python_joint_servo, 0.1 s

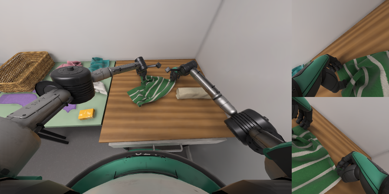R joints 40 27 -37 76 26 -59 24, 617 -199 829, 0 0 -100, 100 6 0, 0, tips 16 46 122, 23 56 126, 3 55 124, -13 51 122, -28 53 109. L joints 74 5 -96 45 46 -50 66, 655 17 819, 0 0 -100, -100 -8 0, 38, tips 15 -20 124, 21 -73 125, 4 -73 125, -12 -74 122, -27 -76 109. Torso joints 304. Base. Head 0 52. Camera 103 0 1348, 57 0 -82, 0 -100 0
right.servo_j([0.698, 0.477, -0.651, 1.331, 0.461, -1.035, 0.426])
right.gripper.move(0.000)
right.move_thumb(0.016, 0.046, 0.122)
right.move_index(0.023, 0.056, 0.126)
right.move_middle(0.003, 0.055, 0.124)
right.move_ring(-0.013, 0.051, 0.122)
right.move_little(-0.028, 0.053, 0.109)
left.servo_j([1.297, 0.079, -1.677, 0.788, 0.798, -0.869, 1.148])
left.gripper.move(0.038)
left.move_thumb(0.015, -0.020, 0.124)
left.move_index(0.021, -0.073, 0.125)
left.move_middle(0.004, -0.073, 0.125)
left.move_ring(-0.012, -0.074, 0.122)
left.move_little(-0.027, -0.076, 0.109)
torso.move(0.304)
base.move(0.000, 0.000, 0.000)
head.move(-0.001, 0.899)

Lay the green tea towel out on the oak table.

right.servo_j([0.699, 0.477, -0.651, 1.329, 0.461, -1.034, 0.425])
right.move_thumb(0.018, 0.065, 0.112)
right.move_index(0.020, 0.040, 0.119)
right.move_middle(0.004, 0.049, 0.121)
left.servo_j([1.293, 0.073, -1.677, 0.776, 0.798, -0.863, 1.145])
left.move_ring(-0.012, -0.074, 0.121)
left.move_little(-0.027, -0.075, 0.109)
